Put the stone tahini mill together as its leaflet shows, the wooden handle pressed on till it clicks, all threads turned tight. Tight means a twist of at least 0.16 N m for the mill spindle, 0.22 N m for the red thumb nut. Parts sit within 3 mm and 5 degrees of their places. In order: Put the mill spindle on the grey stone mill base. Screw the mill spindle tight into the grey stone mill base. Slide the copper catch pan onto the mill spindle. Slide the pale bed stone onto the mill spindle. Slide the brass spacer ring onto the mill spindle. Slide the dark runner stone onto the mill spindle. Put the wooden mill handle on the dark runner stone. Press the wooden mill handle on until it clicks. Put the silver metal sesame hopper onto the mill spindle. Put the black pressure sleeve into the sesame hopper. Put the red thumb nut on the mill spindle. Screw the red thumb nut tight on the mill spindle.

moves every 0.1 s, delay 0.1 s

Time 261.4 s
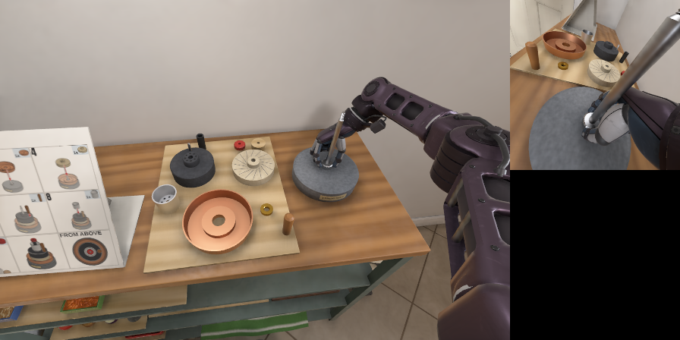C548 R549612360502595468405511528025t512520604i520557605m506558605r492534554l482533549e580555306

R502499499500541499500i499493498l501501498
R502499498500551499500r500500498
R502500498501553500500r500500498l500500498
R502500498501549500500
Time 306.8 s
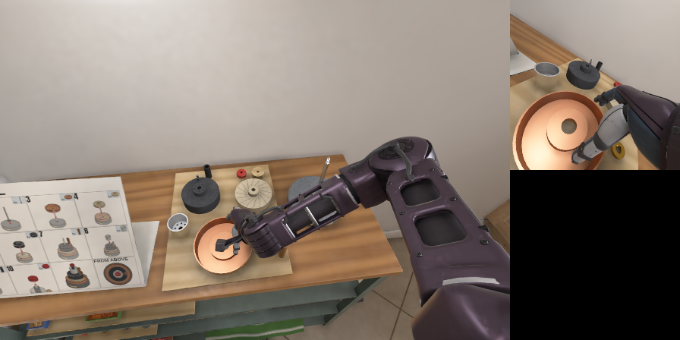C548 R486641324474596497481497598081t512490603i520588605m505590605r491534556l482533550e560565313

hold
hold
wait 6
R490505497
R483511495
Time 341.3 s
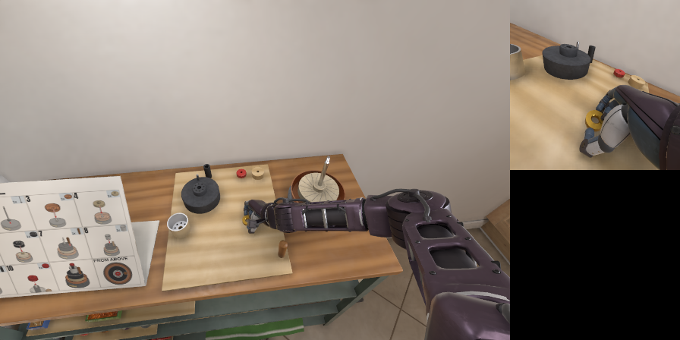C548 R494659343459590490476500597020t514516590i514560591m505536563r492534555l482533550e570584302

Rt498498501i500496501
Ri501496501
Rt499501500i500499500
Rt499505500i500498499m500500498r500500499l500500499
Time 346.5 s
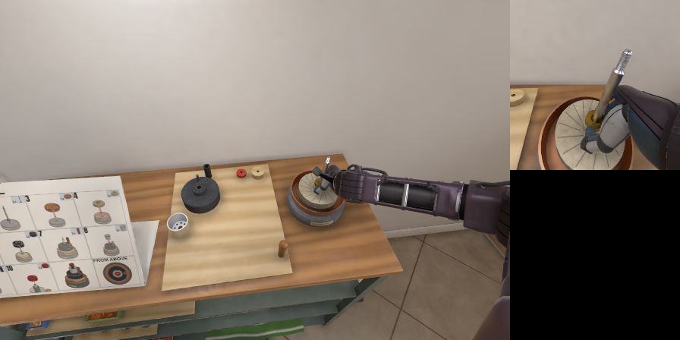C548 R548635361463591521548500588019t514517591i514560592m505537557r492535550l482534545e597565290

R499500500t497492500i499509499m500500503r500500502l500500501
Rt499496499i499506499m500500504r500499504
Rt500499499m500500504l500500501
Rm500500503l500500501
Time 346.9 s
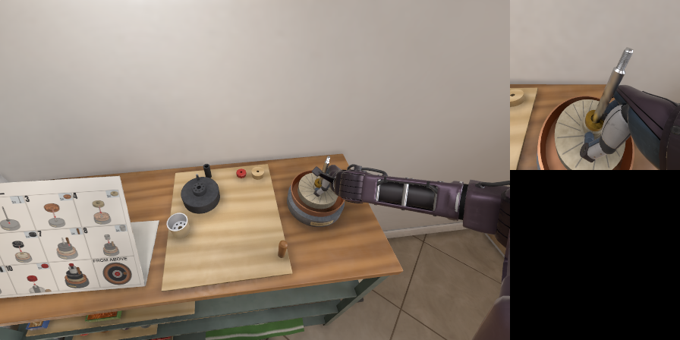C548 R548635361463591521548500587028t513511590i513567591m505537561r492534554l482534546e597565290

Rr500500502l500500501
Rl500500501
R499497499l501499503
R499494499
R501491498
R502489498
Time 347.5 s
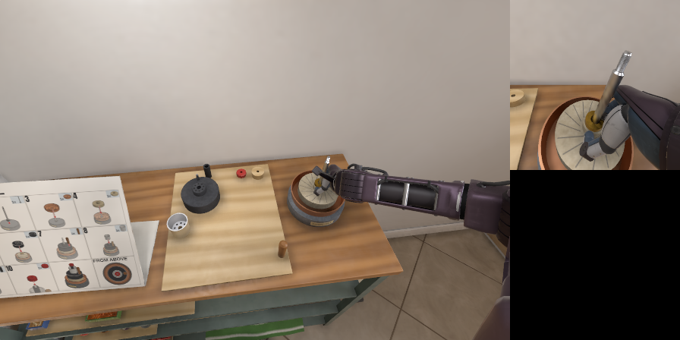C548 R548634361463591521549500587028t513512590i513567591m505537562r492534555l482533550e597564289

R501492498
hold
hold
hold
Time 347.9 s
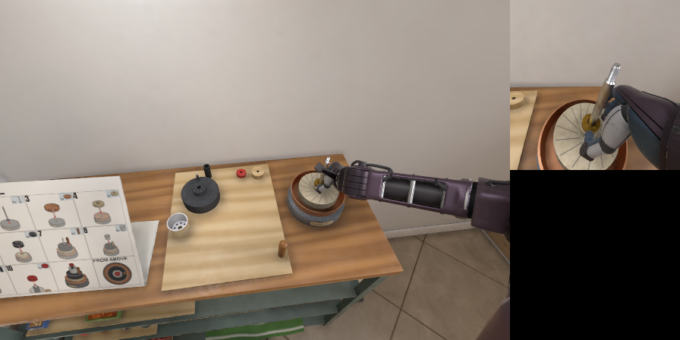C548 R549632360463591521548500587028t513512590i513567591m505537562r492534555l482533550e598563289

Rt500500501i500500502m500500501
R499499499t501497506i501505508m499501510
Rt501490512i502514513m498511529
Rt500482512i503519510m499537540
Rt500481507i506515505m500549532
Rt499488502m501542515
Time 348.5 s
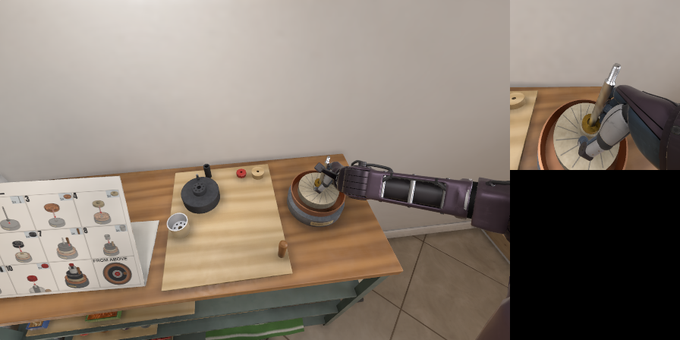C548 R549631361463590521548499587058t514498604i515585604m504553596r492534555l482533550e598563289

Rt499494499i504502500m502529504
hold
hold
R507491494m500501500
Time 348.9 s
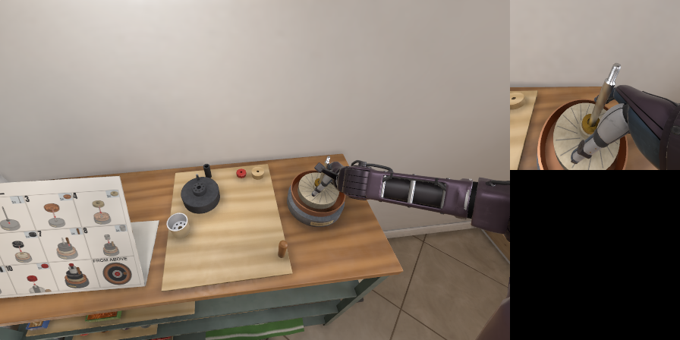C548 R549632360463591521548500587081t513490603i520588605m506590605r492534555l482533550e598563288

R515481490t500509501i500495500m500494500
R518467489502499499500t500517501i500488500m500488500e518480481
R514456490503499497500m500488500e517477481
R506448494504498496500t500505500m500488500e513477485
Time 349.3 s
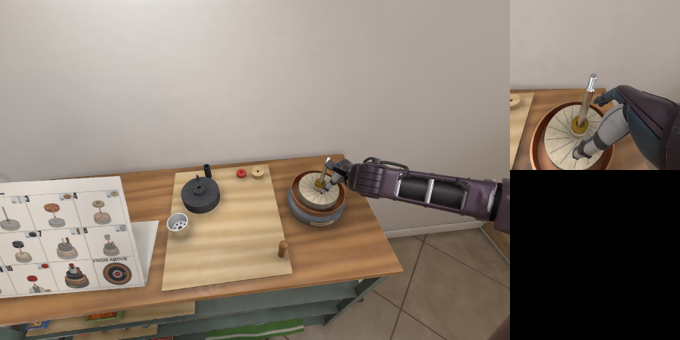C548 R555622357464590522548498588067t513501605i520578607m506582605r492534555l482533550e604557282

R496447498504498495500t499504500m500495500
R480454505504497495500i500497500m500495500
R465465510503496496500t500507500m499500500
R453482515502495497500t501509500i500495501m500498500r500500498l500500498
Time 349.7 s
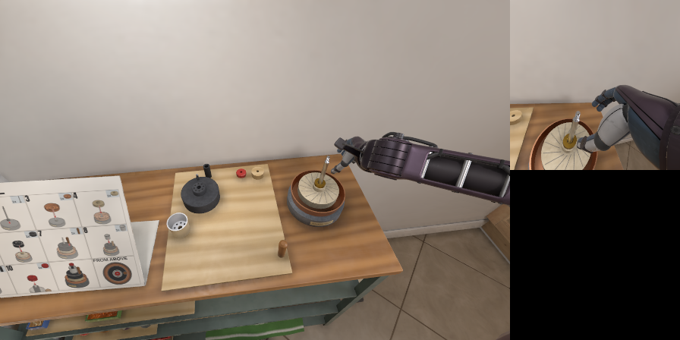C548 R551602358469591527545489589055t512507604i520574605m506574605r492534555l482533550e604551284

R447497517501495497500t500499500i500499500m500498500r499500500l500500501
R445504518500495498500t500497500l500500501
R445506517500495499500r500500501l500500501e461505536
R445506516500496499500e458503534
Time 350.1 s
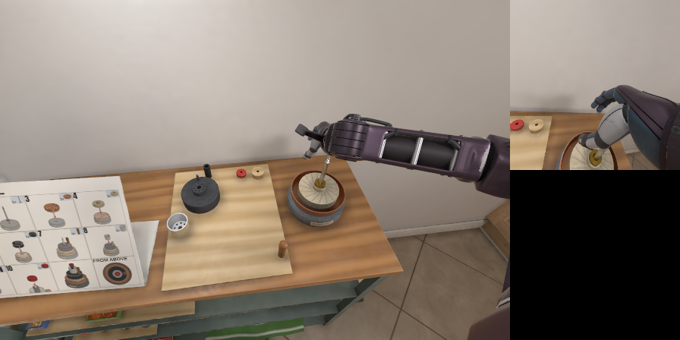C548 R530600365470592525538488592051t513508605i520572605m505572605r491534555l482533550e590553299

R445506516500496498500e457504530
R446506515500495498500e456506526
R445506515500495498500e454504523
R446509513500495498500e453507519
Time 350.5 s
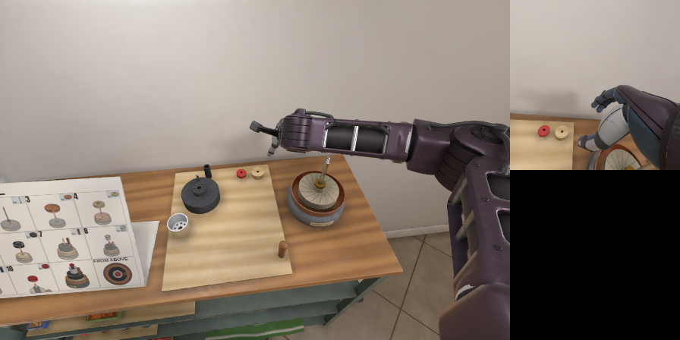C548 R508604372471593522531487594052t513507604i520572605m505572605r492534555l482533550e571555311

R447512510500495499500e454507515
R448518503499494499500
R449524497497494499500
R454530490496494499500
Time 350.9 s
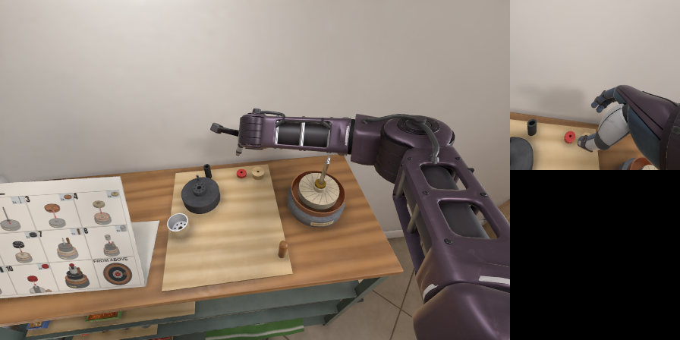C548 R487610375471594518524488597052t513507604i520572605m505572605r492534555l482533550e552559315

R458534485495493499500
R465536481495493499500e470518498
R470535479495494499500e474517496
R477528482496496499500e479514496
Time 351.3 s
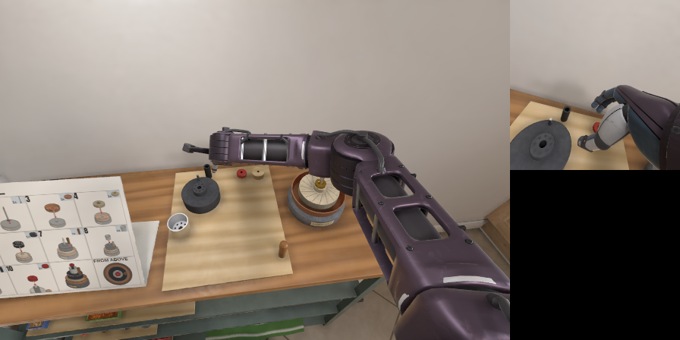C548 R472622369471595509515495599052t513507604i520572605m505572605r492534555l482533550e541565315

R484519487497497499500
R491510492498498500500
R496505495
R499502498
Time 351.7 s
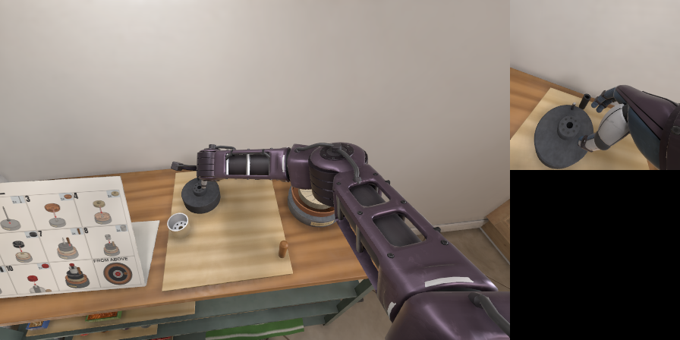C548 R464632364472596503510500599052t513507604i520572605m505572605r492534555l482533550e535570314

hold
R499499499
hold
hold
R493505499
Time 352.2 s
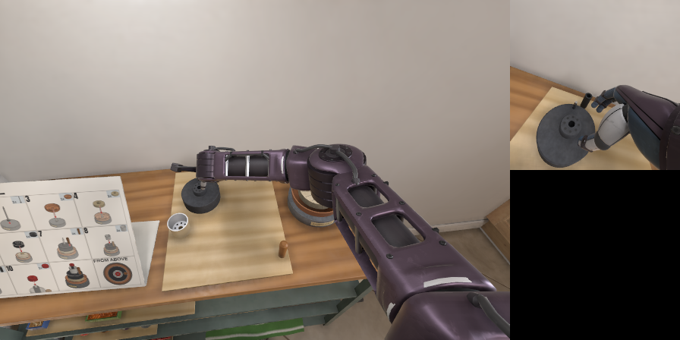C548 R464632363472596503510500599052t513507604i520572605m505572605r492534555l482533550e534570313

R486512500
R483517500
R485517500
R490516499
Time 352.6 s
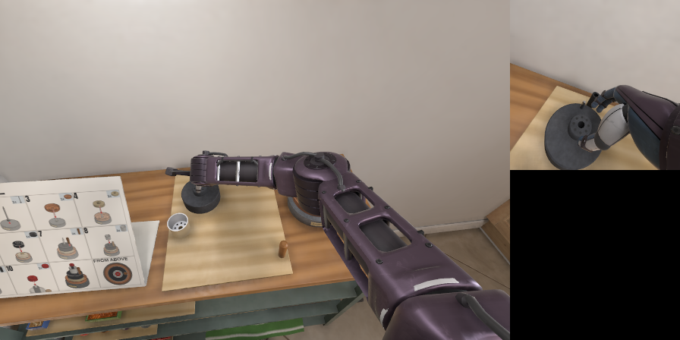C548 R459638364472596503510500599052t513507604i520572605m505572605r492534555l482533550e527574311

R494515499
R498514499
R499513499
R500508499
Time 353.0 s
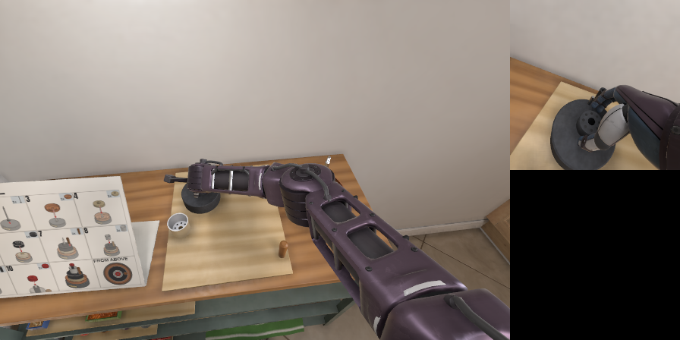C548 R457644364472596503510500599052t513507604i520572605m505572605r492534555l482533550e523578309

hold
hold
Rt500505500i500495500m500495500
hold
Rt500505500i500495500
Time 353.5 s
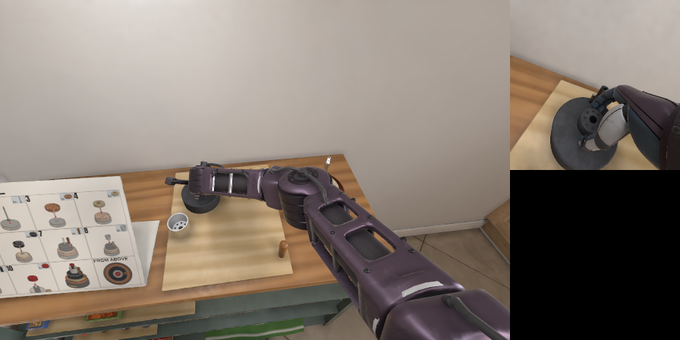C548 R457645364472596503510500599049t513509604i520570605m506570605r492534555l482533550e523578308

Rt500504500i500495500m500495500
Rt500504500i500495500m500495500
Rt500499500i500495500
Ri500501500m499495500
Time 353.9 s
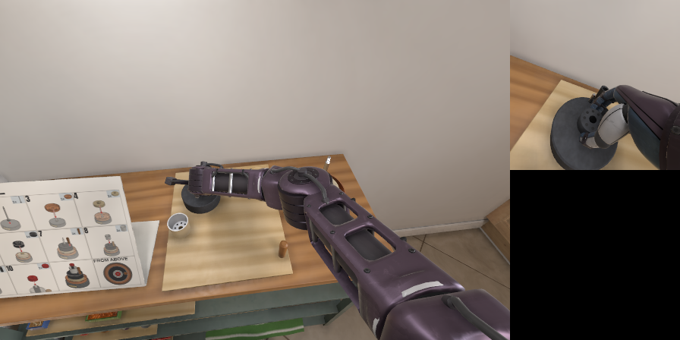C548 R457645364472596503510500599041t513512605i520564605m506566605r492534555l482533550e523578308

Rt500509499i500496500
Rt502529492i499486497m499487496r500500498l500500498
Rt505544482i498477494m499479492
Rt506546478i497475492m499477490r500500497l501500498
Rt504540483i497477493m499479492l501500498
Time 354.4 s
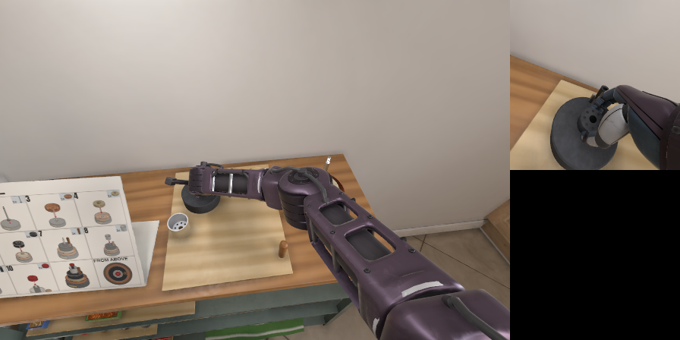C548 R457645364472596503510500599036t512516604i519564605m504564605r492534553l483533548e523578308

Rt503534488i498480495m500482494r500500498
Rt505538485i498477494m500480493r500500498l500500498
Rt506542481i498475492m500478492r500500498l500500498
Ri497476492r500500498
R499497499t504535487i498480494m500483494r500500498l500500498
R500491499i498480495r500500498
R505484499500501500500t505539484i498478493m500480493l500501498e510488507
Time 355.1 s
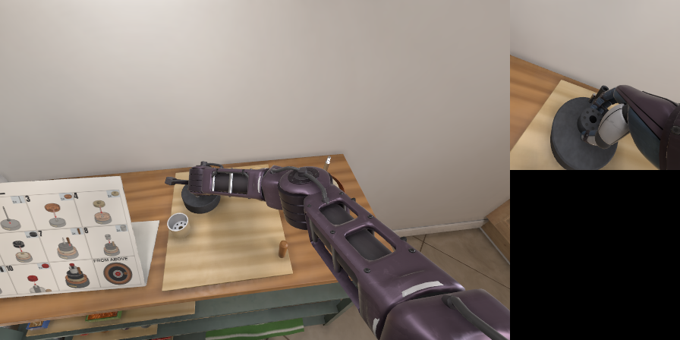C548 R457645364472596503510500599036t512515604i520563605m504563605r492533550l482533545e523578308

R512476498t505543480i497476492m500478491r499501499
R522470497501502500500t507546477i497473491m500476490
R531462497500502500500l500501500
R539458497500503500500r500501499
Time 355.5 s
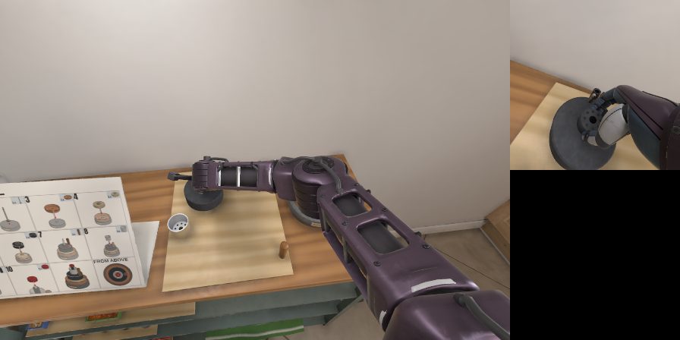C548 R464637363473596504512500599035t511515604i520563605m505563605r491534548l482534543e535572312

R543458497500503500500i497474491e545475508
R545461496500503500500e548475503
R546461497500503500500e547476499
R546461497500503500500e544477496
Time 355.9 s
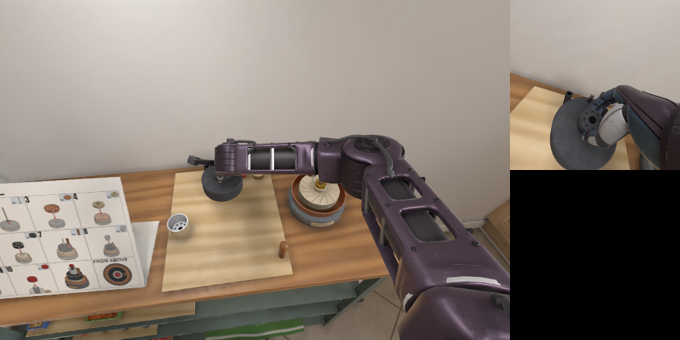C548 R482622362473596505517500599035t511515604i521562605m506563605r492535547l482535543e555562314

R546461497500503500500e542476493
R546461496500503500500e543477489
R546461496500503500500e541478486
R546462496500503500500t509547476r500501499e538478484
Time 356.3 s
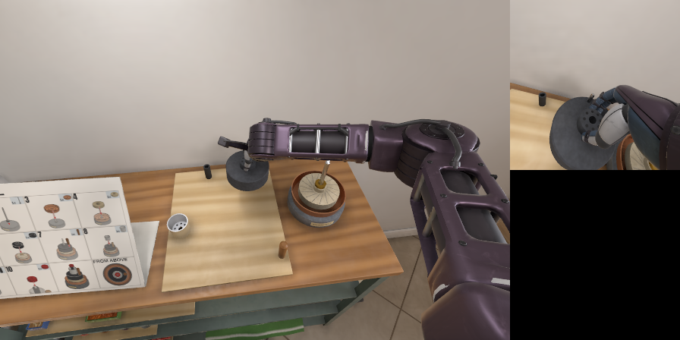C548 R501609361473596506521500598035t511515604i521562605m506563605r492535547l482535543e572554309

R546461497500503500500e538477481
R546461496500503500500e536481479
R546461496500503500500e534480475
R547463496501503500500e534484473
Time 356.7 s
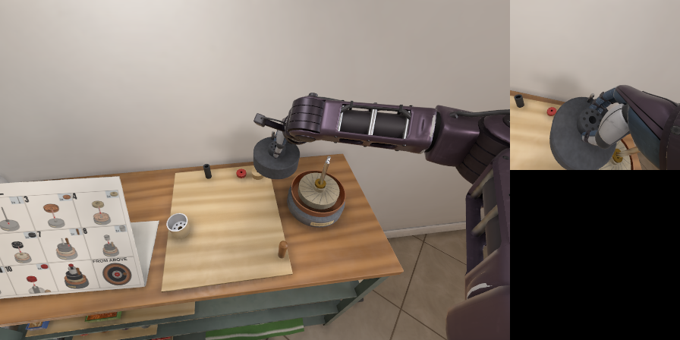C548 R520595360473596507526500597035t511515604i521562605m506563605r492536547l482535543e587546301

R549466496501503500500e532488471
R547477497500503500500t510547476e527493473
R544493496500503500500e524501474
R535504497500503500500e518504479
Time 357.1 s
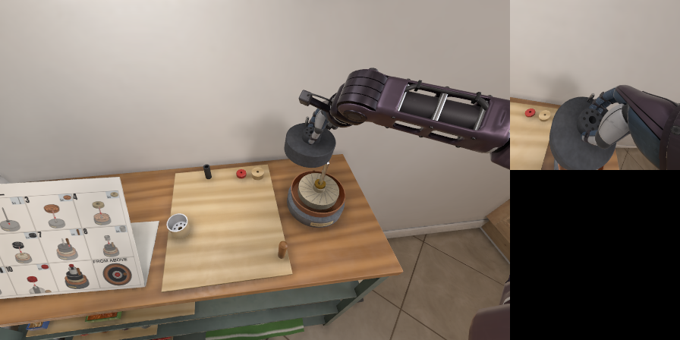C548 R539585360473596508530500595035t512515605i521563605m506563605r492536547l482535543e599543290

R523507497e512503485
R512504498e506501492
R505500498
hold
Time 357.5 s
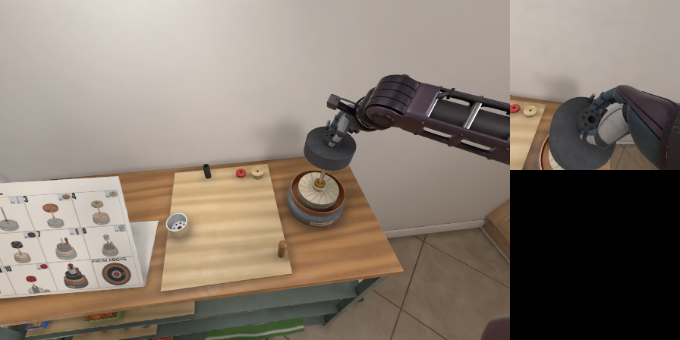C548 R548589360473596509532500595035t514515605i521563605m506562605r492536547l482535543e602544286

R500496497500501500500
hold
hold
hold
